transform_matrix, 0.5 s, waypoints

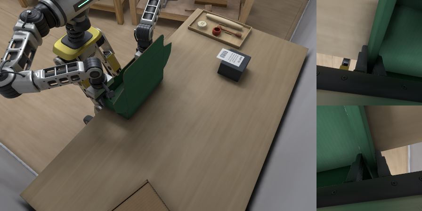R 408 -263 933, 0 0 -100, -4 -100 0, 26. L 447 -1 931, 1 0 -100, 0 -100 0, 9. Base. Camera 886 -568 1696, -30 45 -84, 84 55 0
right matrix: 0.999 -0.038 0.002 0.408 -0.038 -0.999 0.004 -0.263 0.001 -0.004 -1.000 0.933; gripper: 0.026
left matrix: 1.000 -0.005 0.006 0.447 -0.005 -1.000 0.002 -0.001 0.006 -0.002 -1.000 0.931; gripper: 0.009
base: 0.000 0.000 0.000

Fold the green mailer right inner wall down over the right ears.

right matrix: 0.999 -0.049 -0.001 0.409 -0.049 -0.999 -0.001 -0.271 -0.001 0.001 -1.000 0.937; gripper: 0.000
left matrix: 1.000 -0.011 0.000 0.446 -0.011 -1.000 0.001 -0.002 0.000 -0.001 -1.000 0.923; gripper: 0.000
